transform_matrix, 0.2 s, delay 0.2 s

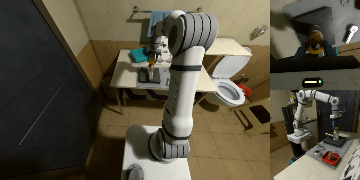R 629 58 176, 0 0 -100, -19 -98 0, 49. Base. Camera -3 155 622, 59 4 -80, 7 -100 0
matrix: 0.981 -0.194 -0.001 0.629 -0.194 -0.981 0.003 0.058 -0.001 -0.003 -1.000 0.176; gripper: 0.049
base: 0.000 0.000 0.000

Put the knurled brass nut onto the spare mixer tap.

matrix: 0.981 -0.196 0.002 0.630 -0.197 -0.980 0.003 0.057 0.002 -0.003 -1.000 0.162; gripper: 0.039
